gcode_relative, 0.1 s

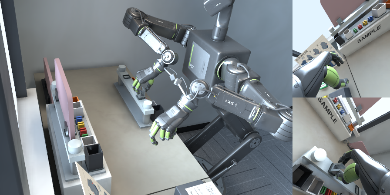R 337 -76 152, 2 -30 -95, 100 6 1, 27, tips 15 27 124, 24 68 125, 6 68 125, -10 42 56, -22 42 51. L 412 362 224, 0 1 -100, -99 -13 0, 51, tips 15 -14 124, 24 -80 125, 6 -80 125, -10 -41 66, -21 -39 60. Base. Camera 793 1056 879, -33 -78 -53, -94 33 10

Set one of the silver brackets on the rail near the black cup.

T1 G91 G1 X0.1 Y0.2 Z-5.1 A0.0 B0.1 C0.5 S11.9
T2 G91 G1 X0.0 Y0.0 Z0.0 A0.0 B0.0 C0.0 S51.3
